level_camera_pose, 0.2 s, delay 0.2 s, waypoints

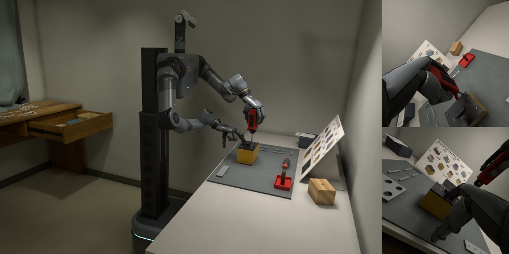R 258 523 1498, 33 93 -13, 86 -36 -37, 96, tips 17 -13 122, 29 102 124, 6 108 124, -13 40 66. L 329 364 1394, 6 100 1, -78 4 63, 36, tips 14 -20 123, 26 -72 124, 6 -73 124, -14 -66 121. Base. Camera 613, 1 28 96, 100 -3 0
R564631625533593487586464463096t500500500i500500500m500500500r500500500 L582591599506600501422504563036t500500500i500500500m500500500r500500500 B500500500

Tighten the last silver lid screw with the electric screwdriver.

R564634624528595489588470462086t500501500i499489502m500486502 L583593598505600502414503550021t499467490i499519495m500511497r500503499
